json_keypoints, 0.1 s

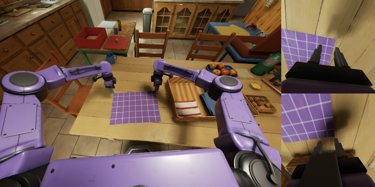R 580 -155 93, -5 0 -100, 100 0 -5, 42. L 579 189 92, -6 0 -100, 100 0 -6, 42. Base. Camera 121 -4 685, 57 -4 -82, -6 -100 0
{"right": {"points": [586.0, -155.5, 212.8, 548.8, -155.4, 94.5, 610.7, -155.5, 91.3]}, "left": {"points": [585.8, 188.6, 212.0, 609.9, 188.5, 90.5, 548.1, 188.6, 93.9]}, "base": [0.0, 0.0, 0.000]}

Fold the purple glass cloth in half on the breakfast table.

{"right": {"points": [601.1, -157.4, 191.5, 563.0, -157.2, 73.6, 624.8, -157.4, 69.9]}, "left": {"points": [602.2, 188.6, 190.7, 625.2, 188.5, 69.0, 563.4, 188.7, 73.0]}}
